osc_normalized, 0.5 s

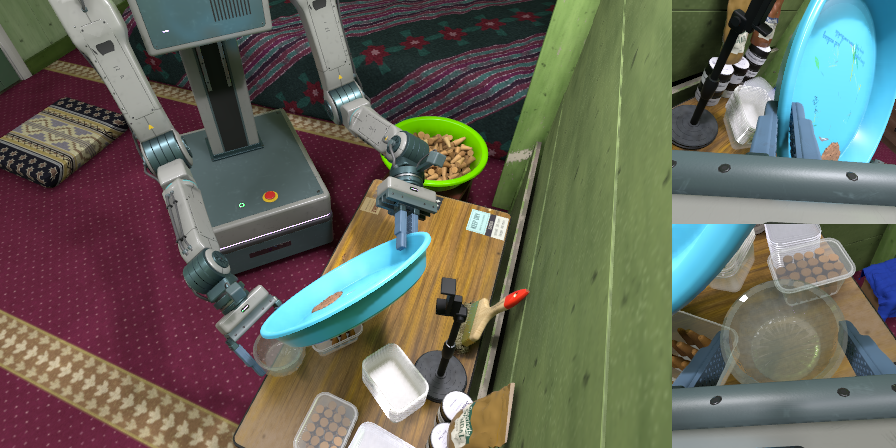R 755 -72 110, 72 40 -57, 49 -87 0, 97. L 730 207 276, 86 -44 -25, -28 -83 48, 10. Camera 1168 -71 927, -62 20 -76, 36 93 -5

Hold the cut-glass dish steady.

[0.000, -0.001, 0.000, 0.003, -0.008, 0.004, -0.67, 0.422, -0.472, 0.053, 0.080, -0.239, -0.176, 1.00]
